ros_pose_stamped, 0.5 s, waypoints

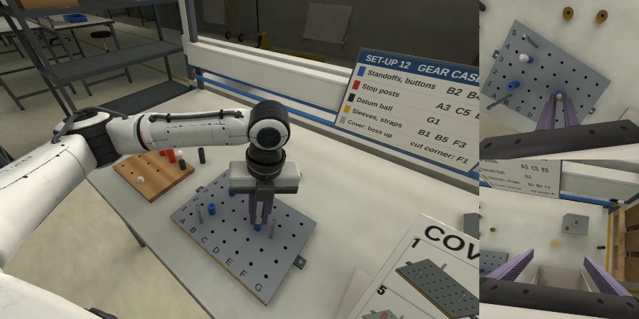R 438 -334 309, 28 -9 -95, -31 -95 0, 128. L 420 90 65, 0 0 -100, 37 -93 0, 16. Base. Camera 148 31 501, 69 27 -67, 37 -93 0
right_pose: {position: {x: 0.4381, y: -0.3338, z: 0.3094}, orientation: {x: 0.977, y: -0.154, z: 0.148, w: 0.024}}
right_gripper: {position: 0.1280}
left_pose: {position: {x: 0.4198, y: 0.0898, z: 0.0651}, orientation: {x: -0.982, y: -0.190, z: 0.000, w: 0.000}}
left_gripper: {position: 0.0162}
base: {forward: 0.0000, left: 0.0000, turn_left: 0.000}

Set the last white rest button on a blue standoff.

left_pose: {position: {x: 0.4199, y: 0.0898, z: 0.0695}, orientation: {x: -0.982, y: -0.190, z: 0.000, w: 0.000}}
left_gripper: {position: 0.0312}
base: {forward: 0.0001, left: 0.0000, turn_left: 0.000}
